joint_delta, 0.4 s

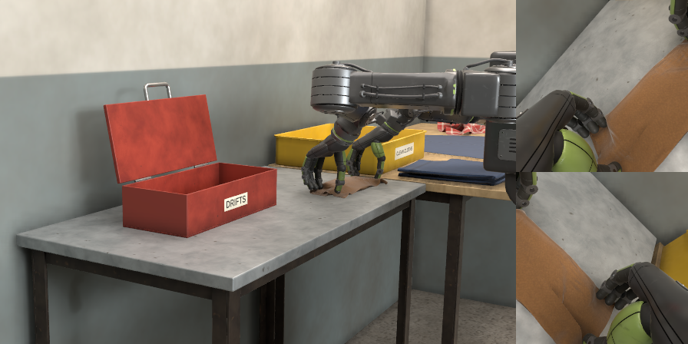R joints 60 53 -66 114 -133 72 -130, 502 -198 19, -1 1 -100, 99 16 -1, 46, tips 15 16 124, 21 77 125, 4 78 125, -12 78 122, -27 80 110. L joints 91 22 -103 101 52 -65 77, 513 2 21, -1 1 -100, -97 25 1, 46, tips 15 -16 124, 21 -77 125, 4 -77 125, -12 -78 122, -28 -79 109. Torso joints 326. Base. Camera -322 1653 383, 52 -83 -18, -85 -53 1

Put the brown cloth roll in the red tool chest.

R484496491487484478499499t500500500i500500500m500501500r500500500l500500500 L479496493488479512504500t500500500i500499501m500500500r500500500l500500500 B500500500
